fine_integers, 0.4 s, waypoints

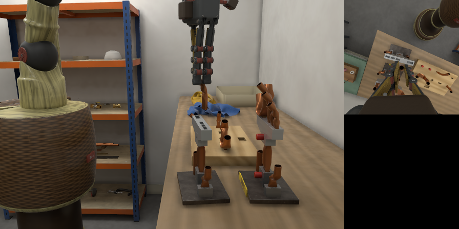R 629 -249 288, -1 2 -100, -55 84 2, 14. Camera 690 -920 345, -18 96 -22, 98 18 -2
62907,-24865,28784,8992,-30063,-320,1379

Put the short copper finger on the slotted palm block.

63369,-31698,27184,4183,-31097,-165,0
